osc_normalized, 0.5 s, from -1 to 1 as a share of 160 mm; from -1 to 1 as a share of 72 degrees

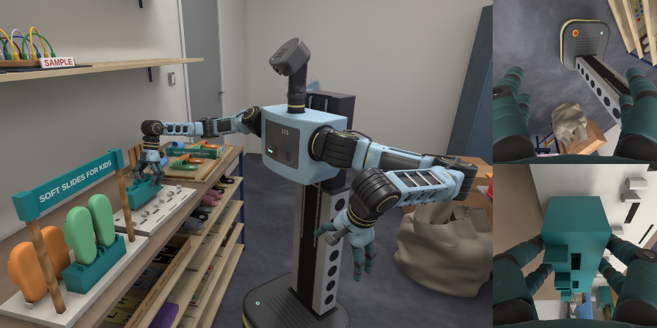R 527 -345 96, 26 22 -94, -64 77 0, 49, tips 19 -32 130, 19 34 131, -19 33 131, -19 -32 131. L 243 413 138, -13 -37 -92, 6 -93 36, 112, tips 19 66 131, 19 -66 131, -19 -66 131, -19 66 131. Base. Camera 735 791 594, -48 -80 -37, -85 52 -2

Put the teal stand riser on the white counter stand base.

[0.000, -0.005, -0.077, 0.005, -0.002, 0.000, 0.39, 0.000, 0.000, 0.000, 0.000, 0.000, 0.000, 0.000, 0.000, 0.000, 0.000, 0.000, 0.000, 0.000, 0.000, 0.000, 0.000, 0.000, 0.000, -1.00, 0.000, 0.000, 0.000, 0.000, 0.000, 0.000, 0.000, 0.000, 0.000, 0.000, 0.000, 0.000, 0.000, 0.000, 0.000]
